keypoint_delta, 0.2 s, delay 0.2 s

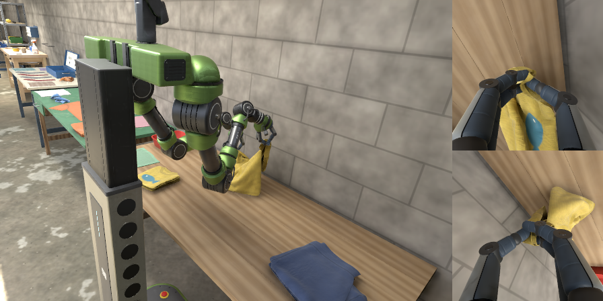R 244 513 1342, 35 89 29, -92 38 -8, 0, tips 0 -4 141, 12 0 143, -12 8 145. L 110 682 1605, 13 98 12, 94 -16 31, 0, tips 0 5 142, 12 -5 144, -12 -5 144. Base. Camera 850, 3 39 92, 100 -7 0

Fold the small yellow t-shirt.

R561513456496501501497501498t500518489i500488493m500482491 L487446479518493514518497515t500481488i500515493m500515493
